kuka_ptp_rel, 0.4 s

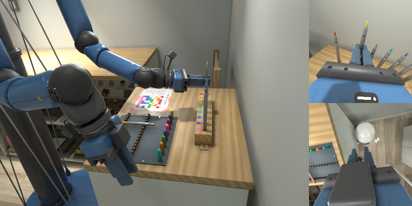R joints 21 5 103 7 -89 -20, 510 -352 913, 34 0 -94, 0 -100 0, 24. L joints -24 10 67 -94 -36 -79, 664 99 936, 97 21 -13, 21 -98 0, 10. Torso joints 757. Base. Camera 676 -674 1273, -24 85 -48, 97 22 -9

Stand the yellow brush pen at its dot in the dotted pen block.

L: PTP_REL {A1 0.01, A2 0.77, A3 -3.74, A4 -4.98, A5 -0.51, A6 5.37}
L: GRIP(0.0)
